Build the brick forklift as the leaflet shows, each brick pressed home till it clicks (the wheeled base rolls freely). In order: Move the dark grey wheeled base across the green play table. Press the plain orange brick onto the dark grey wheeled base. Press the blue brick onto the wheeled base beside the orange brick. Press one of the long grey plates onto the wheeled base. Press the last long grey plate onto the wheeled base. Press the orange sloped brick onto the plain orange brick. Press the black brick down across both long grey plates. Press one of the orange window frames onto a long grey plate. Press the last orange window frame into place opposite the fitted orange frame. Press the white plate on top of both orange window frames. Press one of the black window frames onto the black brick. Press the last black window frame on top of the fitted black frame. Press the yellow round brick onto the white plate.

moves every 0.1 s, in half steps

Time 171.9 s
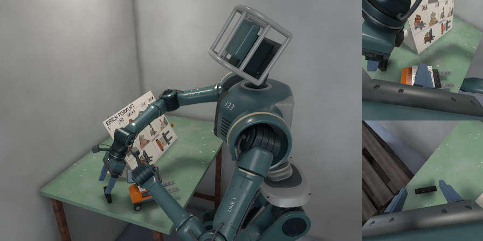C526 R418689492459588478453499588082e483628564 L456675490484558580598500519000e517671399

R508534512499506498500 L491528484500496500500
R507544510 L492528486
R504542505500502500490 L496518495
R501532502 L500510500
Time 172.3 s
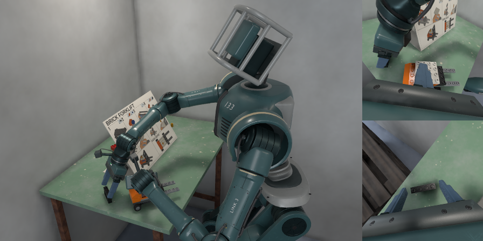C526 R419697494459589479455500590078e484631565 L455680488483558580598500521000e520672398

R500524500 L500508500
L500506500
L500508500
L500506500
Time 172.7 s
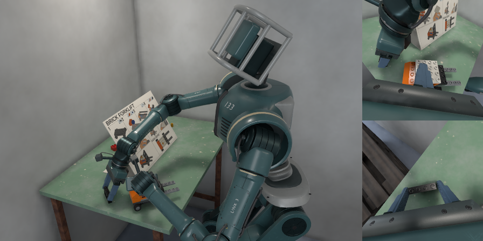C526 R419700494459589479455500590072e484633564 L455682488483558580598500521000e520672398

R500500500 L500506500
L500508500
hold
hold
R500500500500500500460
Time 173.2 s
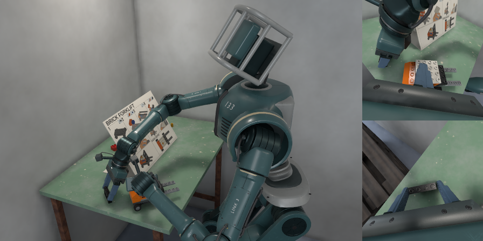C526 R419700494459589479455500590072e484633564 L455682488483557580598500521000e520672398

R500500500500500500460
R500500500500500500460
R500500500500500500490
R500500500500500500490
R498500501500500500490
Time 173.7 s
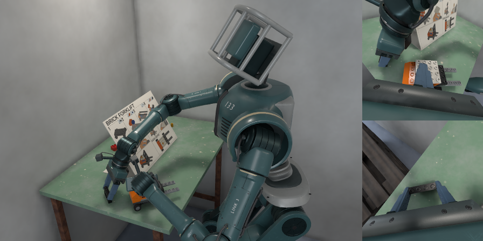C526 R419700494459589479455500590063e484633564 L455682488483557580598500521000e520672398

hold
hold
hold
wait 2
R500478500 L506484498498500499500
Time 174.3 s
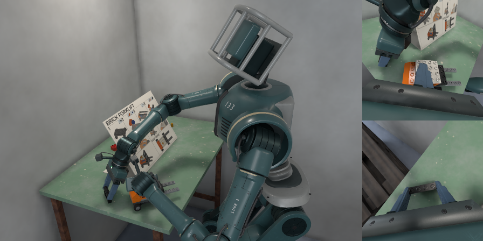C526 R419700494459589479455500590063e484633564 L455682488483557580598500521000e520672398

R500450500 L519464493496500499500e493492492
R500418500 L548450480491500498500e509486473
R502402501 L577458463487502498500e526480453
R515396500 L577468436484502496500
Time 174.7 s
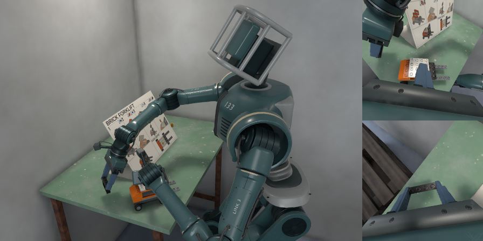C526 R419685494458589479456500590063e483626567 L464674484483562577598500521000e522669393

R532404501500502500500 L556476411482500497500
R561424503500504500500 L518482397482500495500
R588448504500504500500 L487486398484500494500
R605472503502504499500e511478538 L462488413486500496500
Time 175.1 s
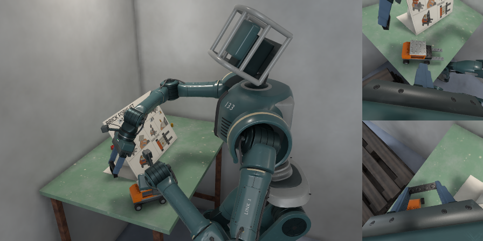C526 R431669494458588480457500591063e484617574 L469669464485571569598500521000e528659379

R609488504502504499500e508484529 L451490433487500498500e482474487
R611498503499506498500e507490525 L455494453489500499500
R612510505499506498500 L464498469493500498500e478498502
R609514504500506500500 L479496483
